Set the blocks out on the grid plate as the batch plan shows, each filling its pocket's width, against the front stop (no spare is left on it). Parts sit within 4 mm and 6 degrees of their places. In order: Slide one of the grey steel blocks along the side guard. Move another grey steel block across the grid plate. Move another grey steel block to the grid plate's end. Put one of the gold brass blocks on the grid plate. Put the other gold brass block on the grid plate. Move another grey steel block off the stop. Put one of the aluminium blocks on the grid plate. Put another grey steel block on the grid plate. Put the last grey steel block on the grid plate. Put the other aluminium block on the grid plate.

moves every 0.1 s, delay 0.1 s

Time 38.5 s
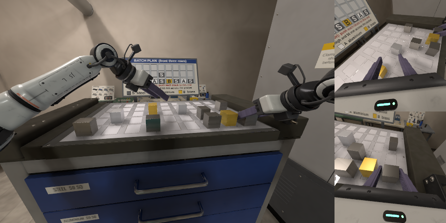C519 R580548357490558581599500513061e628549255 L495531376560557557569500427060e412531289 E502519

R500474500
R496463499
R491461497500500500495
R476479491
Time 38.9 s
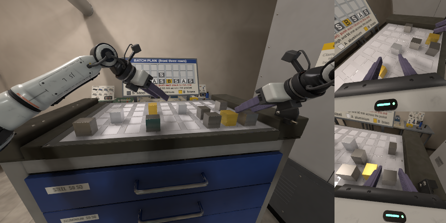C519 R579537357490559580599500513061e626545259 L495531376559557557569500427060e412531289 E502519

R463501487500500500492
R464510488e494498508
R473509491e495497506
R486505495
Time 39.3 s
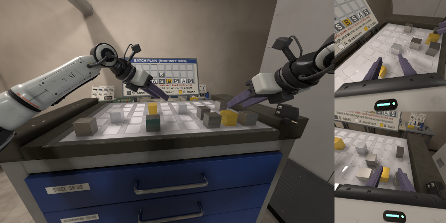C519 R566534353490558581599500513053e622541264 L495531376560557557569500427060e412531289 E502519

hold
hold
hold
hold
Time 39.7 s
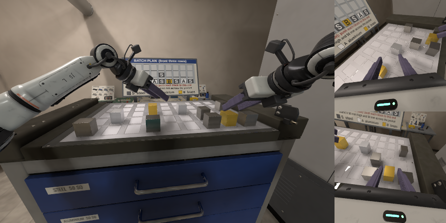C519 R563535351489558580599500513053e621541265 L495531376560557557569500427060e412531289 E502519

hold
R499509505500501500500
R498518511
R497523514
R498524514
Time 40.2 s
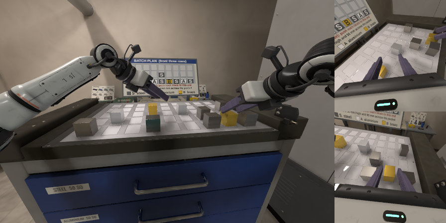C519 R563538353490559580599500512053e621543266 L495531376560557557569500427060e412531289 E502519

R499519511
R500512507
R500506503
R500501501
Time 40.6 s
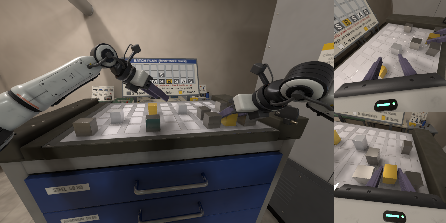C519 R562548358490559580599500512053e621547266 L495531376560557557569500427060e412531289 E502519

hold
R500499500500501500460
R500500500500500500460
R500500500500500500460
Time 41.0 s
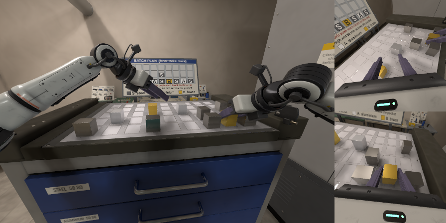C519 R562548359491559581599500511052e620547266 L495531376560557557569500427060e412531289 E502519

R500500500500500500460
R500499500500500500490
R500496500500500500490
R500491500500500500490
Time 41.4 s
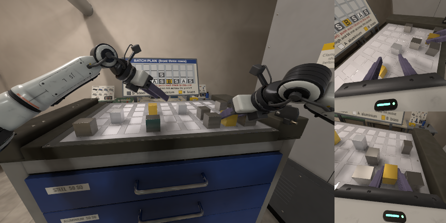C519 R562548359490559580599500512042e620547266 L495531376560557557569500427060e412531289 E502519

R500484500
R500479499
R500483497
hold
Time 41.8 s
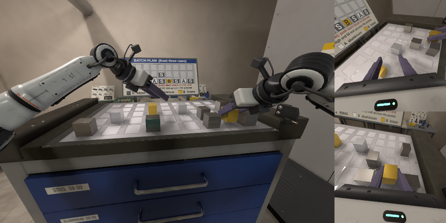C519 R562543359490559580599500512042e619545267 L495531376560557557569500427060e412531289 E502519

R500496499
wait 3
R499497499
R499496498
hold
